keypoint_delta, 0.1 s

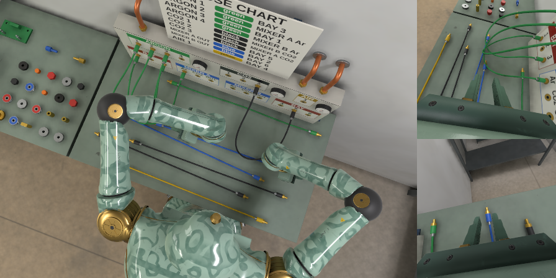R 349 1178 60, 60 77 -21, -33 0 -94, 26. L -109 1091 228, -60 77 22, 34 0 94, 28. Base. Camera 2072, 0 99 16, 100 0 0

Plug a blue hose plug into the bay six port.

R503516499500500499499501499 L500500501499501498500501498 B500500500
